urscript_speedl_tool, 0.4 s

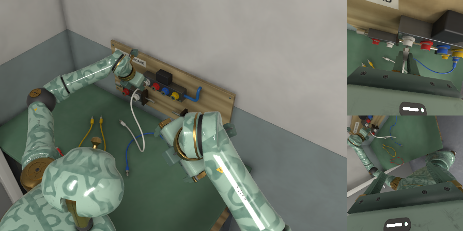R 14 618 505, -22 85 48, 56 51 -65, 110. L -118 919 1102, 29 86 41, 81 0 -58, 12. Base. Camera 1943, 1 70 71, 100 -2 0

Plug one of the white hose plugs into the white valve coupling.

speedl(in_tool([-0.001, 0.000, 0.000, 0.00, 0.00, 0.00]), a=5) # right
rq_move(0) # right
speedl(in_tool([0.015, -0.001, 0.011, -0.01, 0.03, -0.01]), a=5) # left
rq_move(254) # left
set_base([-0.001, 0.000, 0.002])
